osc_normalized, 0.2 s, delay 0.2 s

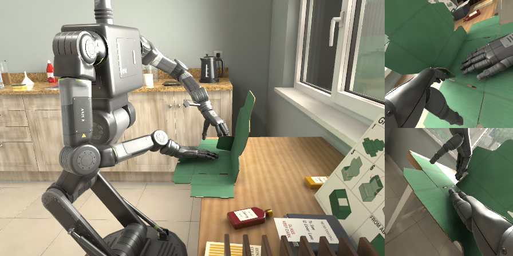R 302 58 718, 27 16 -95, 82 49 31, 30, tips 55 104 74, 27 144 96, 4 154 101, -18 145 97, -40 123 85. L 361 193 801, -1 -7 -100, -83 56 -3, 96, tips 15 12 123, 20 -104 125, 4 -106 125, -12 -107 122, -28 -105 102. Base. Camera 525 -955 1216, -21 93 -29, 98 21 -3

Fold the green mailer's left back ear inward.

[0.000, 0.000, 0.000, 0.000, 0.000, 0.000, 0.70, 0.000, 0.000, 0.000, 0.000, 0.000, 0.000, 0.001, -0.003, 0.010, 0.000, 0.000, 0.000, 0.000, 0.000, 0.000, 0.047, -0.106, -0.001, 0.015, -0.010, 0.154, -1.00, 0.000, 0.000, 0.000, 0.002, -0.005, -0.006, 0.000, 0.000, 0.000, 0.000, 0.000, 0.000, 0.000, 0.000, 0.000, 0.000, 0.000, 0.000]
